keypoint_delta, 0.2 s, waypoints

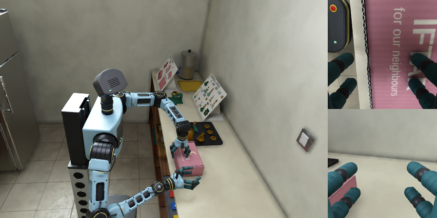R 246 948 844, 90 0 44, 44 1 -90, 60, tips 18 -38 131, 19 38 131, -19 38 131, -19 -38 131. L 185 1002 1059, 2 100 0, 99 -2 13, 69, tips 19 43 131, 19 -42 131, -19 -42 131, -19 44 131. Base. Camera 1093, 5 53 84, 100 -9 0

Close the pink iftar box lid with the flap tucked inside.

R502501500497499505501499497t500500500i500500500m500500500r500500500 L501504500492502499501499501t500499500i500500500m500500500r500495501 B500500500
